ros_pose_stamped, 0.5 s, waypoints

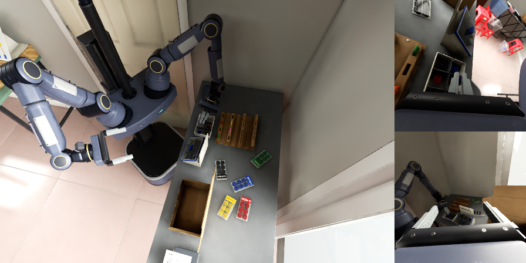R 385 -220 393, 39 91 -16, 90 -41 -12, 110. L 377 203 70, 14 -73 -67, -72 -53 44, 7. Base. Camera 869 -263 1131, -38 32 -87, 70 71 -4
right_pose: {position: {x: 0.3854, y: -0.2197, z: 0.3934}, orientation: {x: -0.661, y: -0.380, z: -0.519, w: 0.386}}
right_gripper: {position: 0.1100}
left_pose: {position: {x: 0.3766, y: 0.2032, z: 0.0704}, orientation: {x: 0.848, y: -0.339, z: 0.218, w: 0.345}}
left_gripper: {position: 0.0066}
base: {forward: 0.0000, left: 0.0000, turn_left: 0.000}

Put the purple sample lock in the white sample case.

right_pose: {position: {x: 0.3850, y: -0.2197, z: 0.3940}, orientation: {x: -0.660, y: -0.380, z: -0.520, w: 0.386}}
left_pose: {position: {x: 0.3724, y: 0.2046, z: 0.0544}, orientation: {x: 0.848, y: -0.339, z: 0.218, w: 0.344}}
left_gripper: {position: 0.0074}
base: {forward: -0.0001, left: -0.0001, turn_left: 0.000}
